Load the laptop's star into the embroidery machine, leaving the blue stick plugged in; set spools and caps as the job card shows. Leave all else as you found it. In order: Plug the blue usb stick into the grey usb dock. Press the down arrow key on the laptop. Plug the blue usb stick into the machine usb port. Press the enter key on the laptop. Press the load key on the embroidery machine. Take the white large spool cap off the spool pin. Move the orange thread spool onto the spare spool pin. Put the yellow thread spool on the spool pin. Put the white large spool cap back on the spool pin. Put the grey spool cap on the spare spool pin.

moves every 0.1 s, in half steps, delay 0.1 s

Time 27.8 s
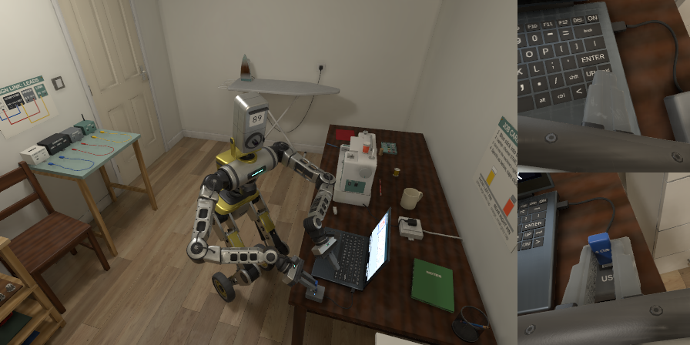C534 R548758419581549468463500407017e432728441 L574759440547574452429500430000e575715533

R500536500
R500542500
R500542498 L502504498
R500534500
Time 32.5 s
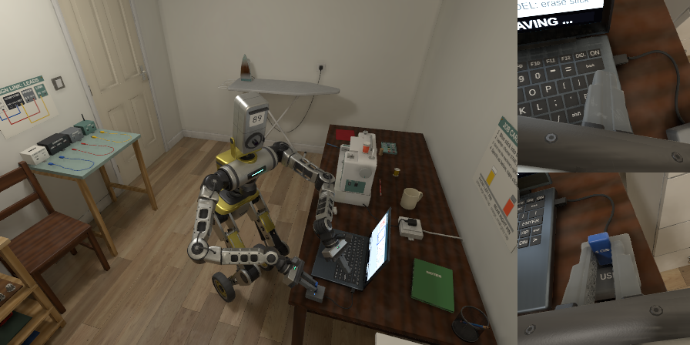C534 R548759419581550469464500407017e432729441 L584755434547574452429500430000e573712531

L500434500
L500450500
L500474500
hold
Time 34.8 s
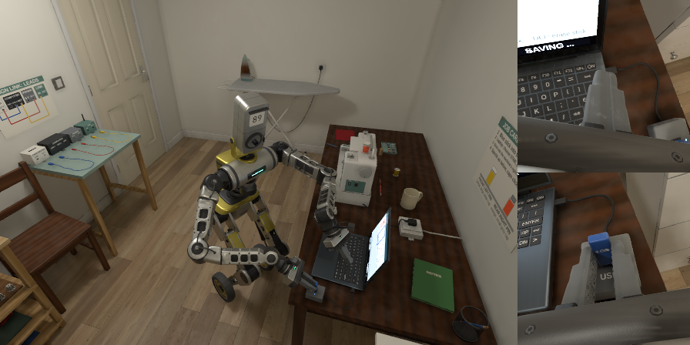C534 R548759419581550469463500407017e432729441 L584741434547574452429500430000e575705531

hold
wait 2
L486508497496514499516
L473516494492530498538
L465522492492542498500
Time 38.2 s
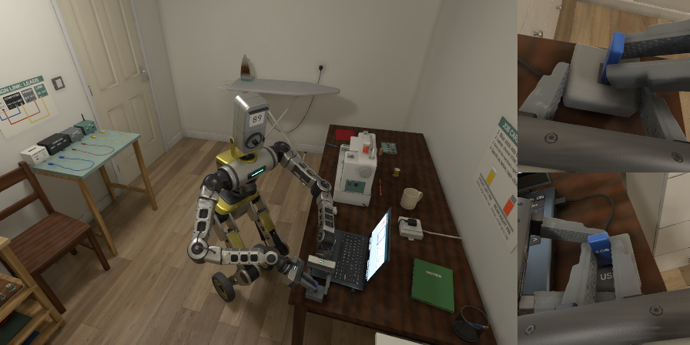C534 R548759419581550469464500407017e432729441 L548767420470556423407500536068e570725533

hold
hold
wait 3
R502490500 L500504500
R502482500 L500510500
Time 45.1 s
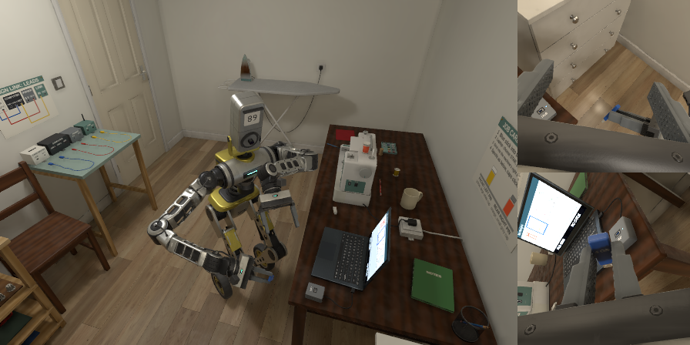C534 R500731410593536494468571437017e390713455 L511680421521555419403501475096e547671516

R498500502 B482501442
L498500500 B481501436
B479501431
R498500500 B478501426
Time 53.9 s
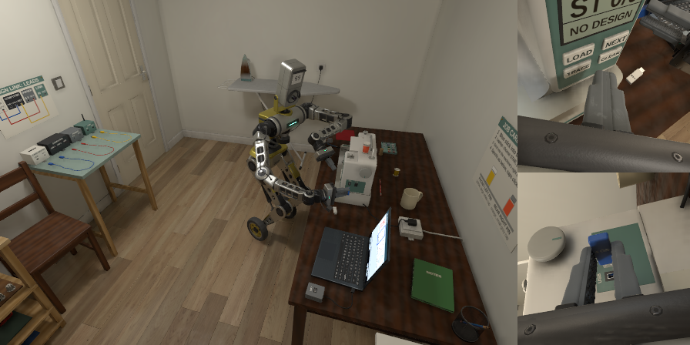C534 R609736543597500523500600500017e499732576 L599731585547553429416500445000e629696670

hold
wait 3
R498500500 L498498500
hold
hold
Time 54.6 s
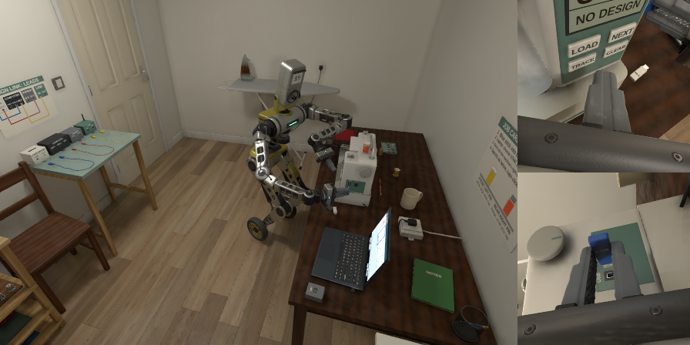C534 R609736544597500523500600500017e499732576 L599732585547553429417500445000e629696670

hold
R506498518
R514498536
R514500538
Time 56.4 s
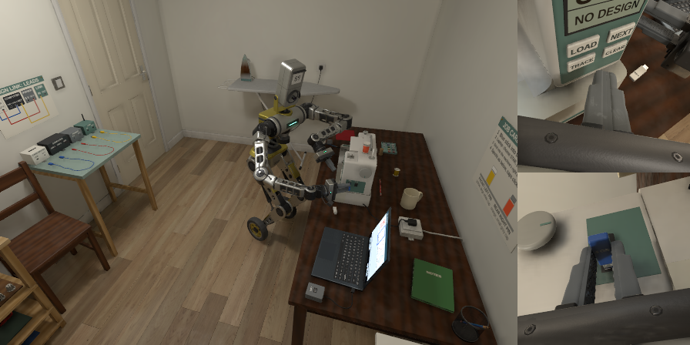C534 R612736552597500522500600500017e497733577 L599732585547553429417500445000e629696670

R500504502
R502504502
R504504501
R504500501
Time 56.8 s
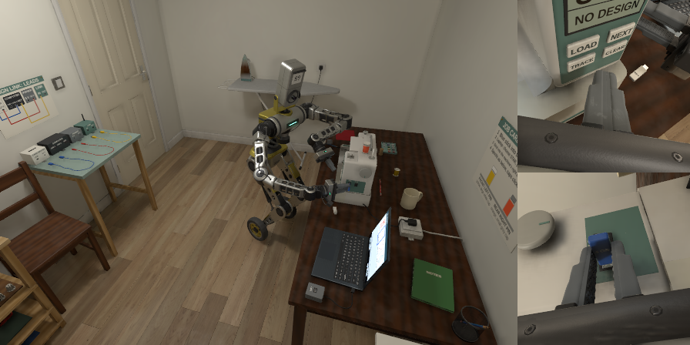C534 R612736552597500522500600500017e496734577 L599732585547553429417500445000e629696670

R504498501
hold
R500498502
R501498504
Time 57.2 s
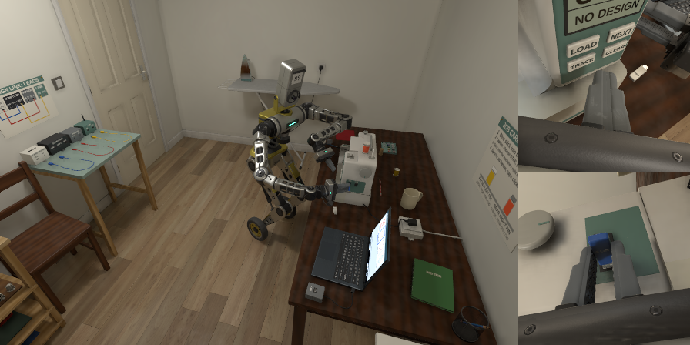C534 R612736552597500523500600500017e497734577 L599732585547553429417500445000e629696670

R502500509
hold
hold
hold
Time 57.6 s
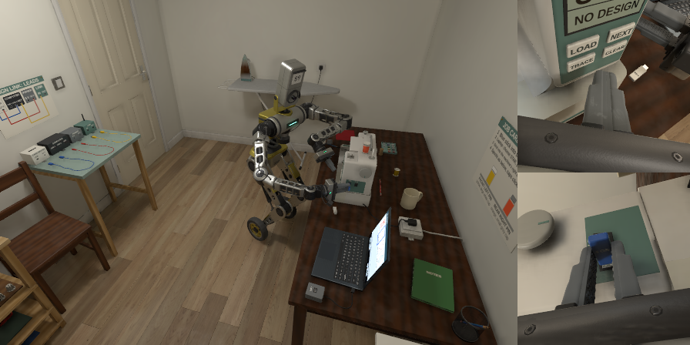C534 R612736553598500522500600500017e496734577 L599732585547553429417500445000e629696670

R506500518
R508500528
R508500526 L500500502
hold
R505500513
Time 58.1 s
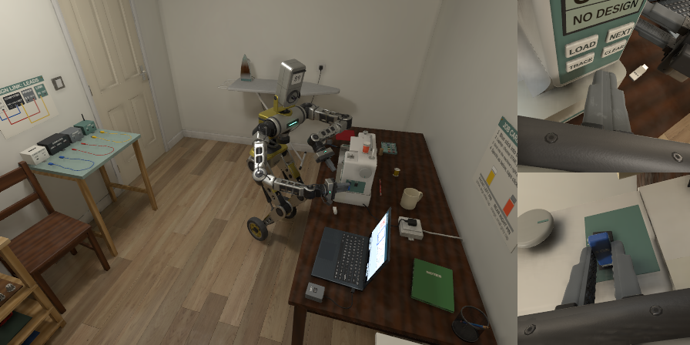C534 R612736553598500520500600500017e495734577 L599732585547553429417500445000e629696669

R503500507
R501500504
hold
hold
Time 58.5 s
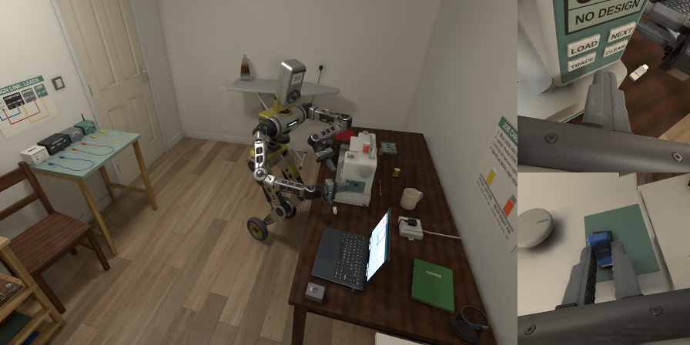C534 R612736553598500522500600500017e496734577 L599732586547553429417500445000e629696670

R505500513
R507500522
R508500528
R511500533
R511500533
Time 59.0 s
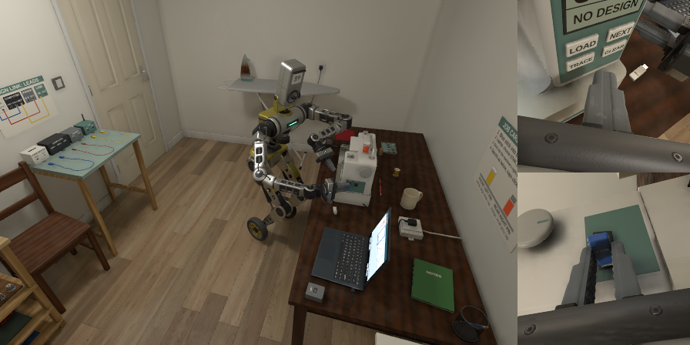C534 R612736553598500520500600500017e495734577 L599732585547553429417500445000e629696669

R508500526
R504500511
R500500500
R500500498
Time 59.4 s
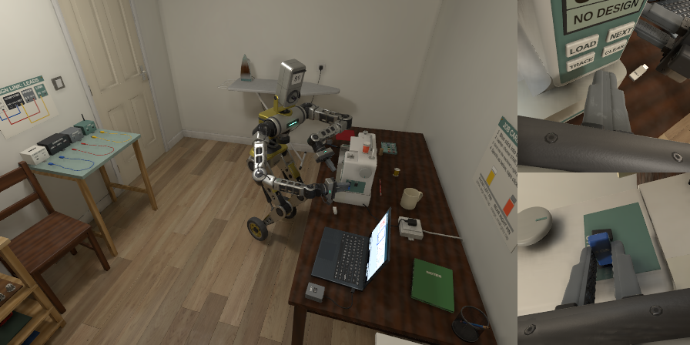C534 R613736554598500520500600500017e495734577 L599732585547553429417500445000e629696670

R500500498
hold
R498500498 L498500498
hold
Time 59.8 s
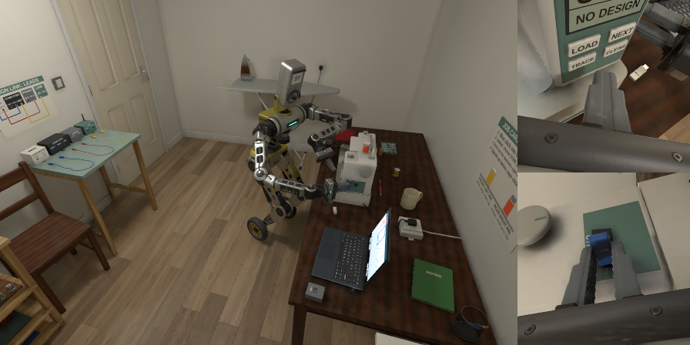C534 R613736554597500523500600500017e496734577 L599732586547553429417500445000e629696670

R498500498 L500500500
hold
L515500499
R500500500 L538500496e518490520
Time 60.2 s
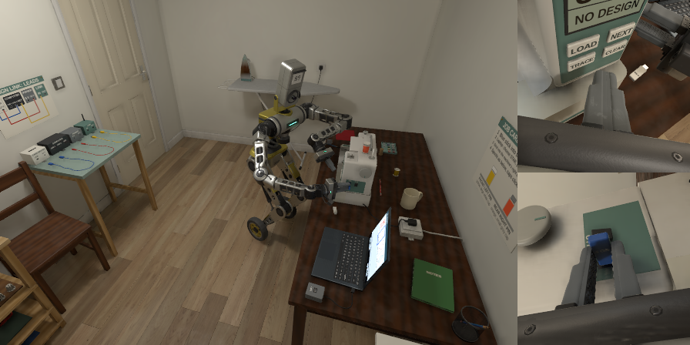C534 R613736554597500523500600500017e496734577 L599732585547553429417500445000e629696670

R500500500500500500525 L551500493
L543500491
L526500494
hold
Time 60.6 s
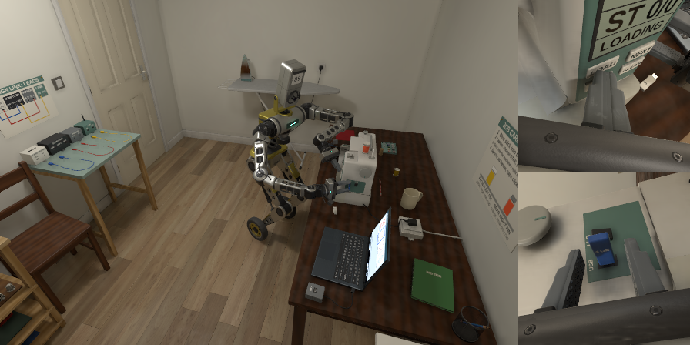C534 R613736554597500523500600500042e496734577 L607732584546553429416500446000e632695673

L502492500
L478480507
R491500486 L463452510
R474498459 L463422510
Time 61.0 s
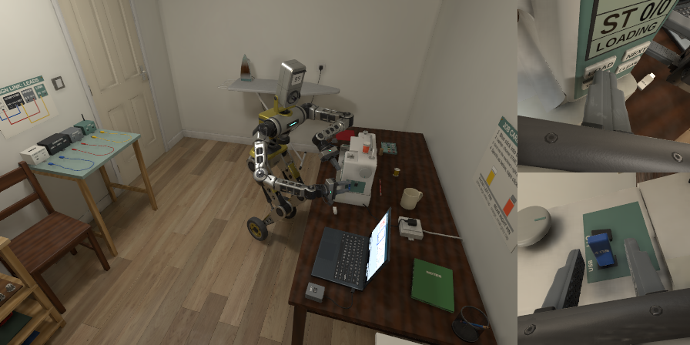C534 R613736554597500523500600500042e496734577 L604729585547553429416500445000e632695673

R470484442492498506500 L476410507
R483458447479494520500 L485420505
R500434463467492529500 L491446502
R514426483461492534500 L498476502
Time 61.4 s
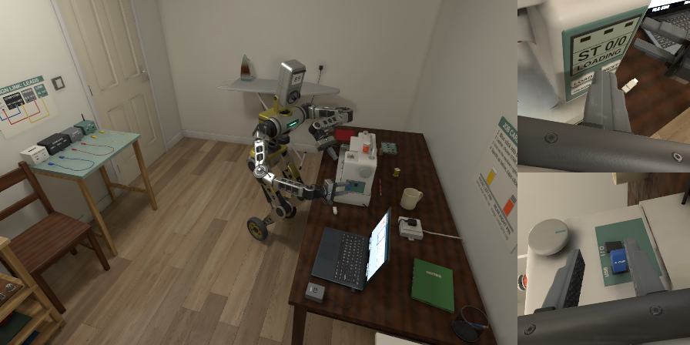C534 R608730544596511525491599490042e497728574 L599712587547553429417500445000e630686671

R521424499459492536506
R525418508457494537500
R528416512457496537503
R527414516457496535500
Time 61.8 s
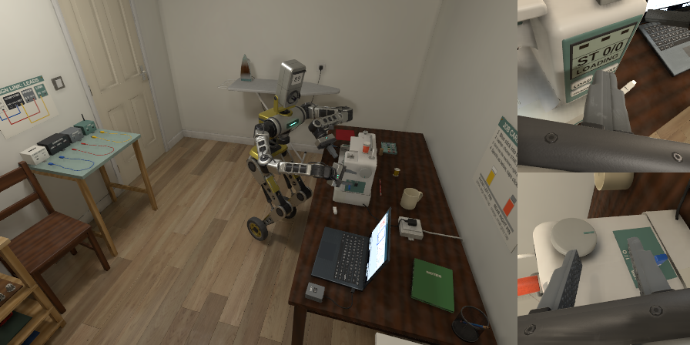C534 R613714543588543522468586460051e503707568 L599711587547553429417500445000e629685671

R528414523457498535500
R528414531457498535500
R531418546458498533500
R532426558458496532500
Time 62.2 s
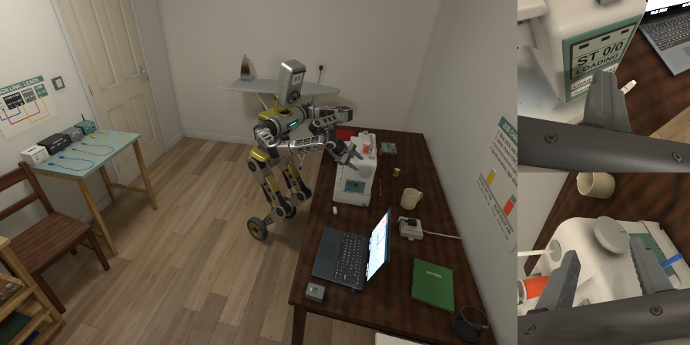C534 R619696549573569506449558437051e515686571 L599711587547553429417500445000e629685671

R532434569458494530500
R530444576459492526500
R530454585462492522500
R531462591465490521500
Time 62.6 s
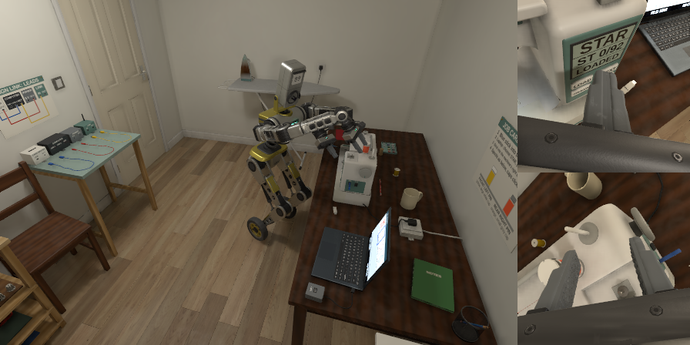C534 R624683562559580488444529423051e528670581 L599711587547553429417500445000e629685671

R528468584468492515500e540450552
R521476568475494513500
R512486546484496509500
R508496520
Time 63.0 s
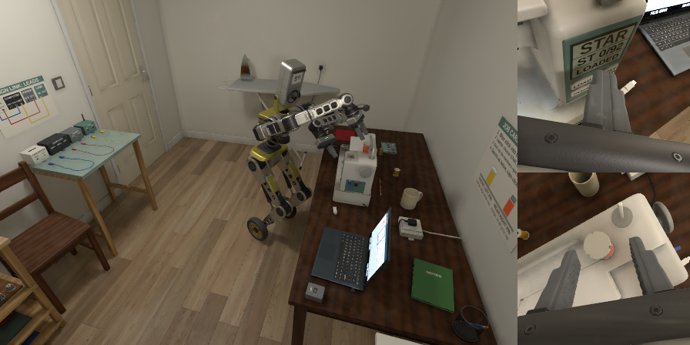C534 R630676580549582471447502415051e536659592 L599711587547553429417500445000e629684671

R503498505
hold
hold
R510524492
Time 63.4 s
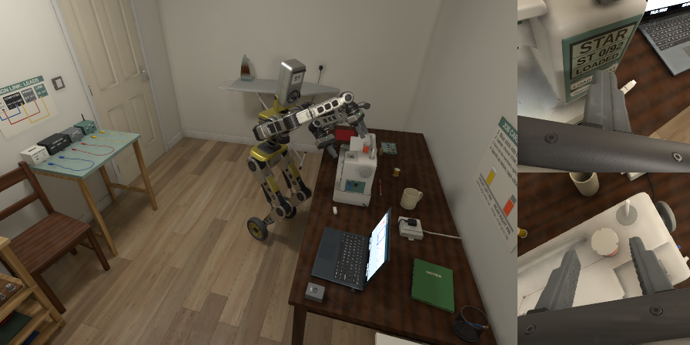C534 R631676582548582469447500415051e538658594 L599711587547553429417500445000e629684671

R520548484
R524554483
R521540488
R510522494
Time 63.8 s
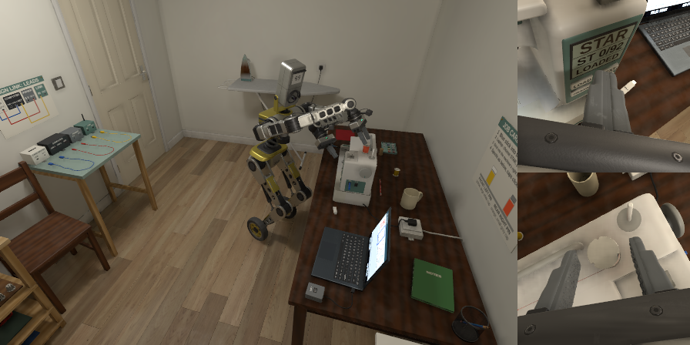C534 R635684579548582470447500415051e540662593 L599711587547553429417500445000e629684671

hold
R500500500
R500500500500498500460
R500500500500498500460
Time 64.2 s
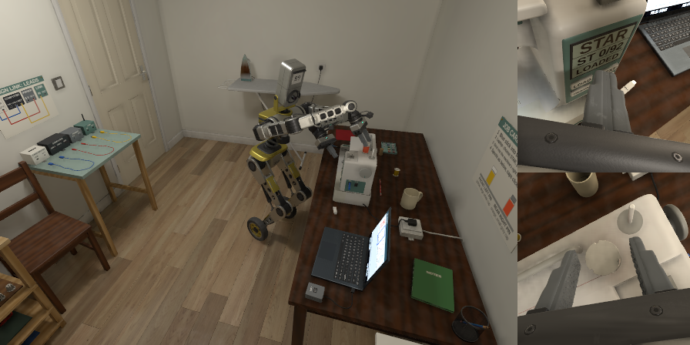C534 R636686578549582470447500415050e540664592 L599711587547553429417500445000e629684671

R500500500500500500464
hold
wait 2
R498486498
R498474498
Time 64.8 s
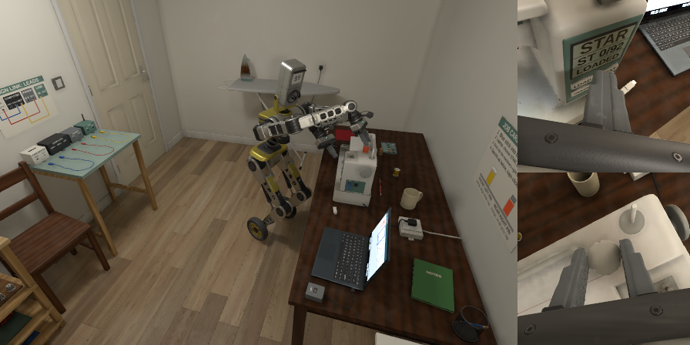C534 R636686579549582470448500415032e541664592 L599711587547553429417500445000e629684671

R498462498
R498470500
R502484500
hold
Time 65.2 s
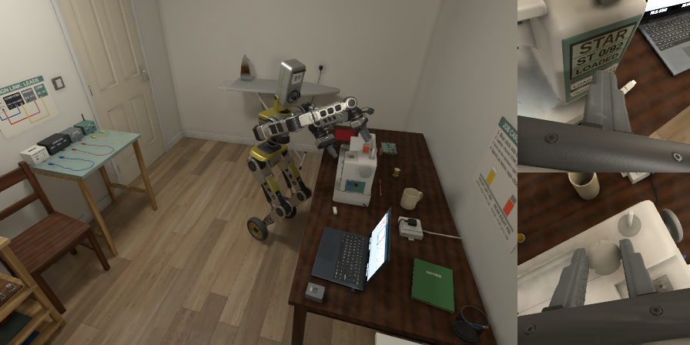C534 R635680578549582470447500415032e542662595 L599711587547553429417500445000e629684671

R500500502
hold
hold
R488486473 L511472507504502499500
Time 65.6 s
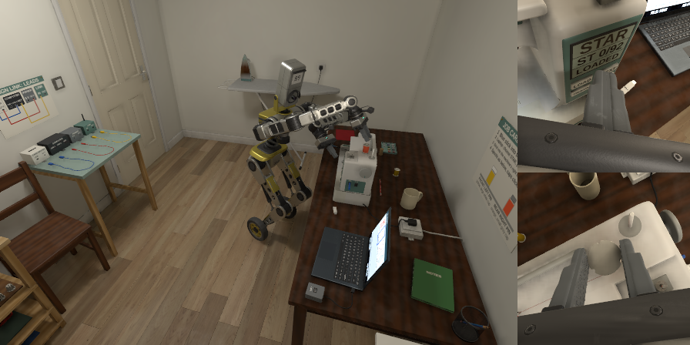C534 R636680579549582470447500415032e542661595 L599711587547553429417500445000e629684671

R474476445 L526442514511502498516
R454484422 L542424514515502499500
R442502413 L554422508514504501531
R435512407 L571428495512504503500
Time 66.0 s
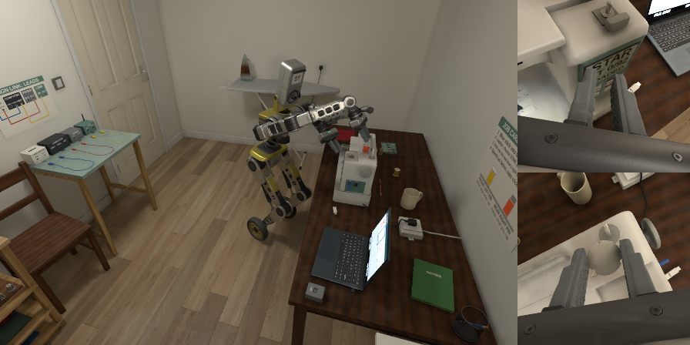C534 R632677571549582470447500415032e538661592 L603703588547556431416503446016e631679675

R435514407 L579436487511506505507
R436514410 L584444480510506508500
R438514412 L585452478508506510500
R445512424 L572464481508506512500
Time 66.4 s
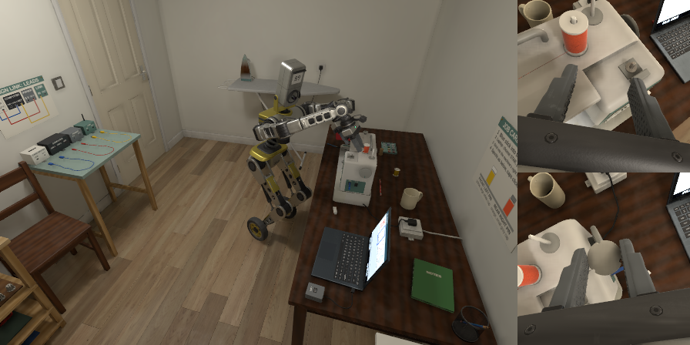C534 R616679549549582470447500415032e526665582 L620687587541564436414505450052e633674680

R458508441 L556476488507504514500
R476504468 L530488494504502509500
L511498498
R500500500
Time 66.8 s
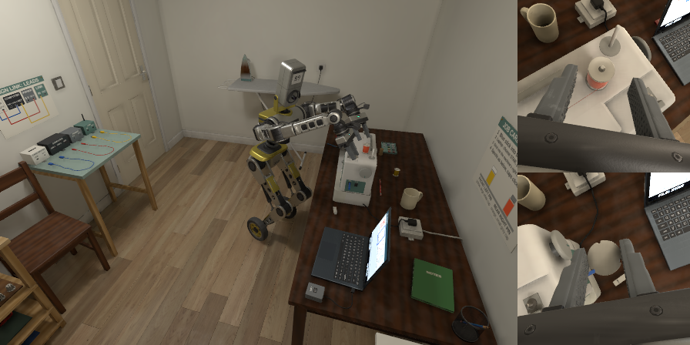C534 R607681537549582470447500415032e520667578 L632681584533571438412500453052e633673680

hold
hold
L500500500
L503510497
L507526489
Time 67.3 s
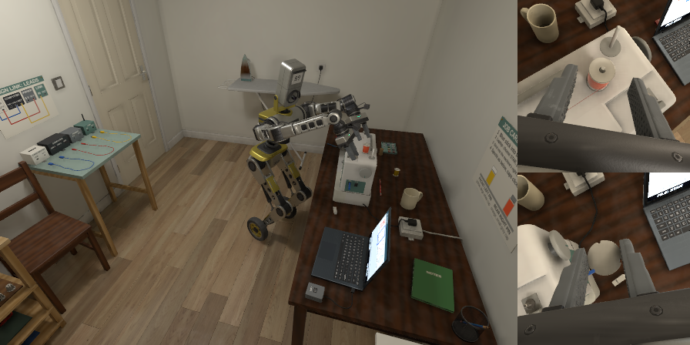C534 R607681537549582470447500415032e521667578 L632682584534571438412500453052e633673680

L510542482
L511550478
L511546480
L510534482
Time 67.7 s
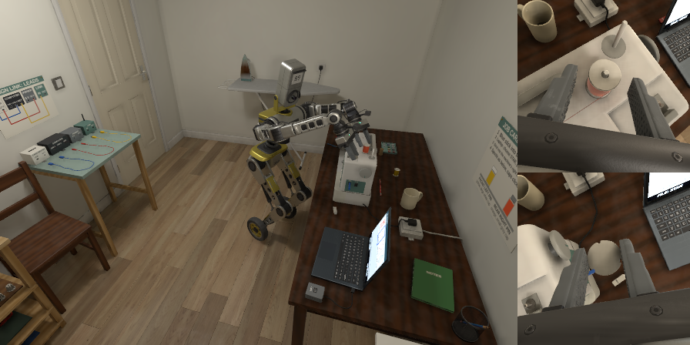C534 R607681537549582470447500415032e521667578 L634689580534571438412500453052e633677679

L507520487
hold
hold
L500500500500500500460
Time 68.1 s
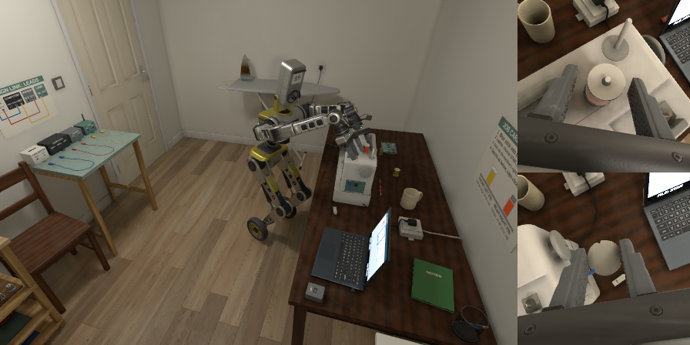C534 R608681537549582470447500415032e521667578 L636694578534571438412500453052e633680678

L500500500500500500460
L500500500500500500469
hold
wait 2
L500476500
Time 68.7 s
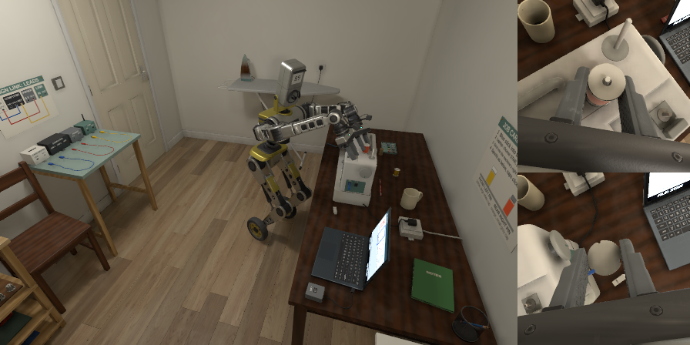C534 R607681537549582470447500415032e521667578 L636694578534571438412500453030e633680678

L500450500
L500436500
L499436496
L508444475
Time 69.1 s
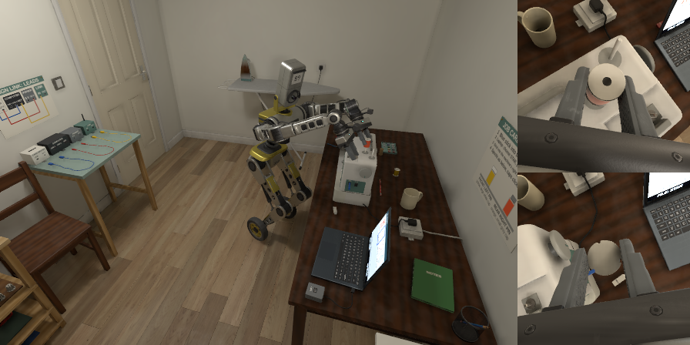C534 R607681537549582470447500415032e521667578 L636684577534571438412500453030e631676677

L515456450
L518476437
L518492440
L513510460
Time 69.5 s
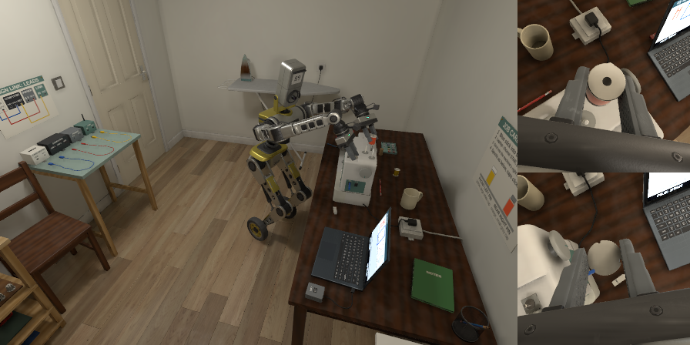C534 R607681537549582470447500415032e520667578 L638677569533571438412500453030e620670668

L506522483
L505520497
L502508500
hold
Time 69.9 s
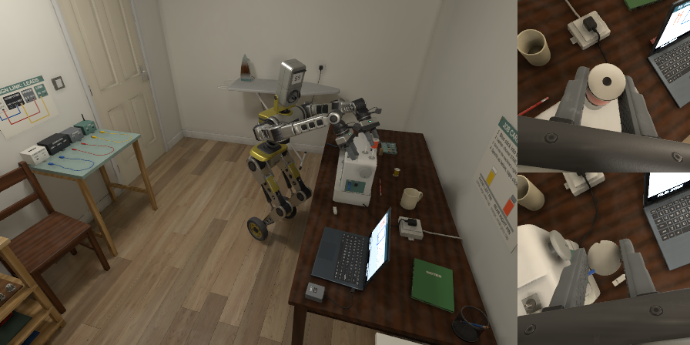C534 R608681537549582470447500415032e521667578 L640680564534571438412500453030e615671664

hold
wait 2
L500504500
L500510498
L502512498
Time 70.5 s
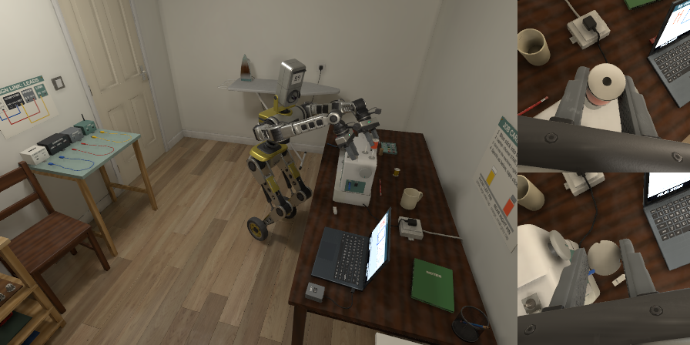C534 R607681537549582470447500415032e521667578 L640680564534571438412500453030e615671664

L500512500
L500512500
L500514500
L500510500
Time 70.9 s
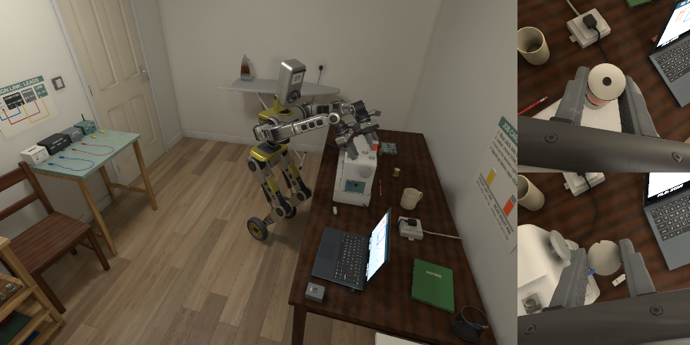C534 R608681537549582470447500415032e521667578 L640683564534571438412500453030e617673664

hold
hold
L500522500
L500544500
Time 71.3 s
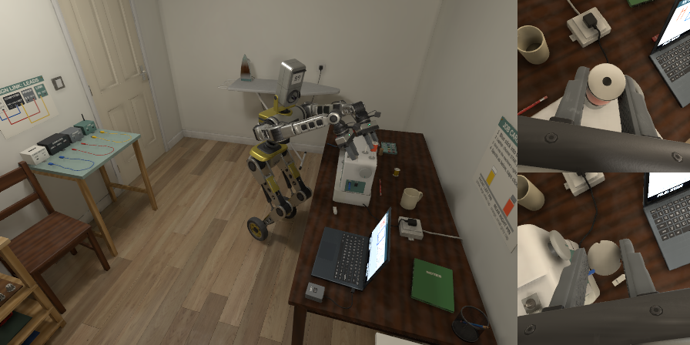C534 R607681537549582470447500415032e521667578 L640684564534571438412500453030e617673664

L500552500
L502542500500500502515
L500524500
hold
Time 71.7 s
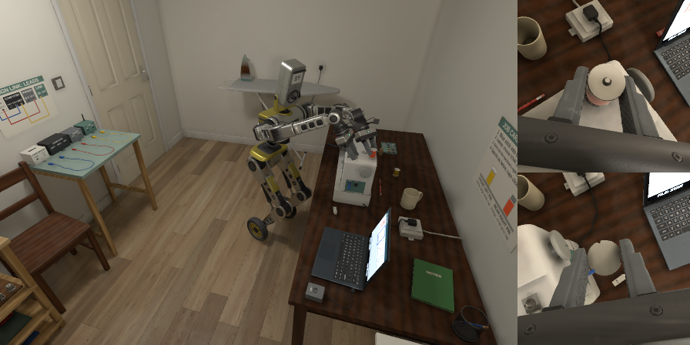C534 R607681537549582470447500415032e521667578 L640694564533571438412500453045e622678666

hold
L497496503
L490474516
L487448532
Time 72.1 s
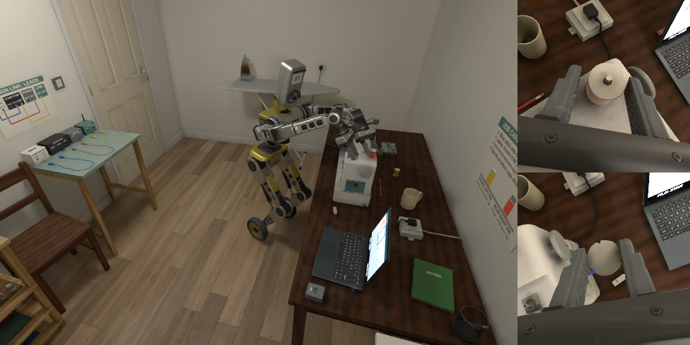C534 R607681537549582470447500415032e521667578 L640694564533571438412500453045e623679667

L506432538492496500500
L534438539487490501506
L566470544487488503500
L583504551491488504506
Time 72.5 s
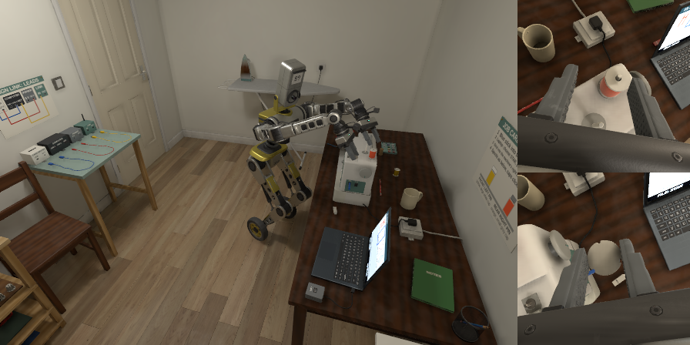C534 R607681537549582470447500415032e520667578 L643681572536567435414496449051e627674673

L592524558495490505500
L589526559497492505500
L587528561497492505500
L586530563497492505505
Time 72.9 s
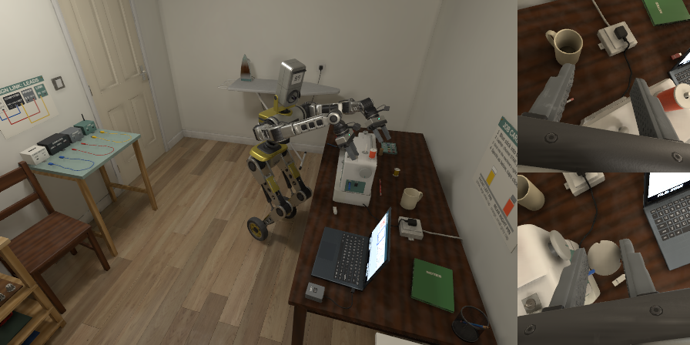C534 R607681537549582470447500415032e521667578 L662685584538566435418491443057e637679684

L584536562499492506500
L580540561501492504500
L576550562503492505500
L574556562503492505500
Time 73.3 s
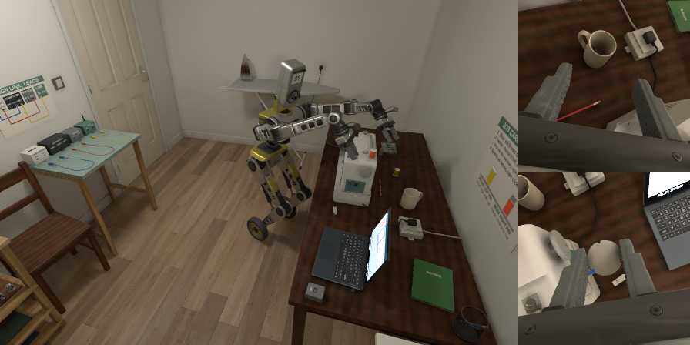C534 R607681537549582470447500415032e521667578 L680693598539567437422488438062e644685696

L569564559505492505500
L561572557507494506500
L554580553507494504500
L546588551510492502500
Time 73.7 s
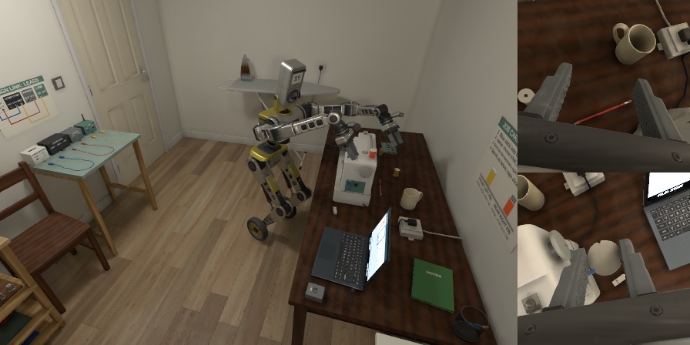C534 R607681537549582470447500415032e521667578 L694707610540570441426487434062e648691705

L538594548512492503500
L531598544512492503500
L525600543512494503500
L520602539514494501500
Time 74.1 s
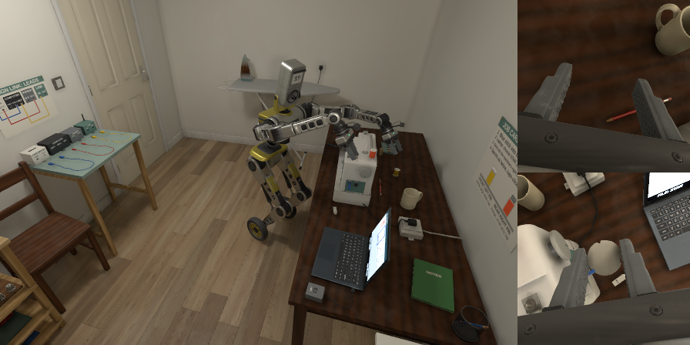C534 R607681537549582470447500415032e521667578 L701728620542575449430491429062e649699712

L518604539514494501500
L517602535514494501500
L514588530512494501500
L509564523508496500500e500514500
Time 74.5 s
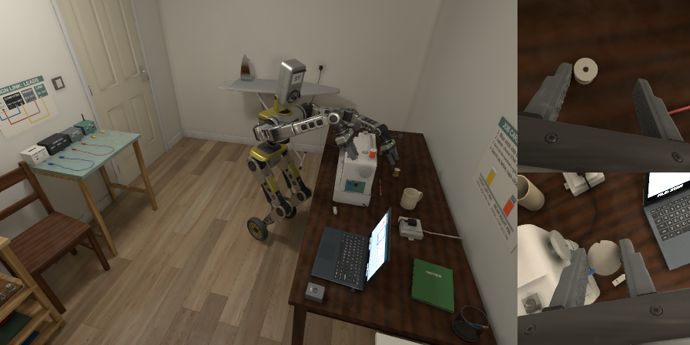C534 R608681537549582470447500415032e521667578 L705749628543581459433498426062e649706715

L503534513504498501500
L501510504
hold
hold
L516526491
